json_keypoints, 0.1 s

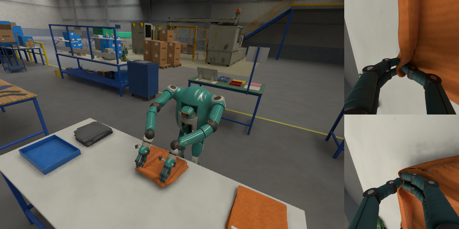R 745 -61 62, 58 1 -82, -82 -2 -58, 0, tips 0 -6 142, 12 7 144, -12 7 145. L 743 151 57, 57 0 -82, -82 -1 -57, 0, tips 0 7 142, 12 -11 145, -12 -9 145. Base. Camera 1376 554 909, -77 -45 -45, -52 85 5
{"right": {"points": [675.9, -62.7, 160.4, 753.1, -61.2, 68.0, 736.7, -61.5, 56.5], "thumb": [0.0, -5.7, 141.8], "index": [11.5, 6.8, 144.4], "middle": [-11.5, 7.3, 144.8]}, "left": {"points": [674.3, 150.5, 155.8, 734.6, 150.9, 51.6, 751.3, 151.1, 63.3], "thumb": [0.0, 7.5, 141.9], "index": [11.5, -10.6, 145.4], "middle": [-11.5, -9.5, 145.1]}, "base": [0.0, 0.0, 0.000]}

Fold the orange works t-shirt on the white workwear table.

{"right": {"points": [678.1, -63.7, 154.9, 756.1, -62.2, 63.2, 739.9, -62.5, 51.5], "thumb": [0.0, 15.8, 128.2], "index": [11.5, -11.1, 135.0], "middle": [-11.5, -11.5, 135.3]}, "left": {"points": [675.8, 151.0, 149.7, 738.0, 151.9, 46.7, 754.2, 152.2, 58.4], "thumb": [0.0, -14.5, 128.7], "index": [11.5, 9.9, 135.3], "middle": [-11.5, 9.8, 135.5]}, "base": [0.1, 0.0, 0.000]}
